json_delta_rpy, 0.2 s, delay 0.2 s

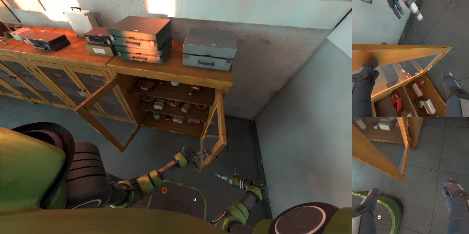R 355 -309 509, 48 22 -85, 31 -95 -8, 126, tips 0 -75 146, 12 74 147, -12 74 147. L 398 -98 609, 43 -61 -67, -39 55 -74, 126, tips 0 75 146, 12 -73 147, -12 -74 146. Camera 102 17 1472, 57 14 -81, 24 -97 0

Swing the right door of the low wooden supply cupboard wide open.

{"left": {"position": {"x": 1.6, "y": -16.9, "z": 0.4}, "rotation": {"roll": 0.3, "pitch": 0.4, "yaw": 0.0}}}
